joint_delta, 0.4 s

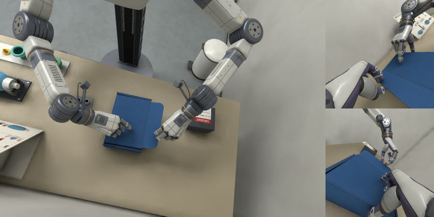R joints 60 2 -59 55 92 -60 -60, 600 138 880, 0 29 -96, -1 96 29, 63, tips 15 -6 124, 15 99 126, 6 44 74, -10 40 66, -22 39 60. L joints 41 69 -52 99 90 -28 -11, 587 309 912, 23 -26 -94, -84 44 -33, 14, tips 14 -32 125, 24 -62 126, 6 -61 126, -10 -40 66, -21 -39 59. Torso joints 694. Camera 745 222 1612, -34 10 -93, -20 96 18

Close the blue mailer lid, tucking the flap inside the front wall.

R509488506470514479468501t500500500i500501500m500500500r500500500l500500500 L374445571405801551195499t501500500i500500500m500500499r500500500l500500501 T498
